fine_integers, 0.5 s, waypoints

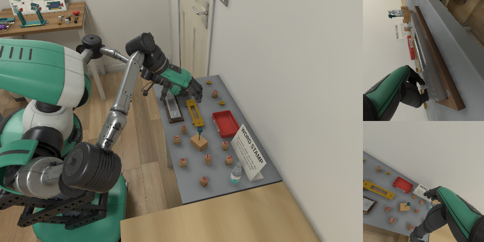R 568 -21 276, 0 0 -100, 100 0 0, 96, tips 15 -12 123, 21 106 124, 4 106 125, -13 107 122, -28 104 102. L 624 316 16, 69 40 -61, -51 86 -1, 5, tips 15 -31 124, 16 -59 125, 7 -44 65, -10 -40 58, -21 -40 53. Camera 520 -605 765, 6 69 -72, 99 -10 -1
56808,-2099,27568,-22212,-22210,6,9600,1492,-1201,12307,2112,10562,12425,393,10631,12533,-1256,10666,12164,-2815,10434,10224,62395,31616,1578,-5957,21553,2885,521,1510,-3134,12426,1566,-5892,12541,686,-4417,6549,-970,-4048,5779,-2138,-4041,5264

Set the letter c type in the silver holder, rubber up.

56802,-2096,27576,-22216,-22214,-5,9600,1492,-1200,12307,2112,10562,12425,393,10631,12533,-1256,10666,12164,-2816,10434,10224,62408,31639,4456,-7449,23421,2642,0,1607,-4570,12021,1769,-4496,12021,687,-4466,6275,-973,-4140,5636,-2118,-4092,5160
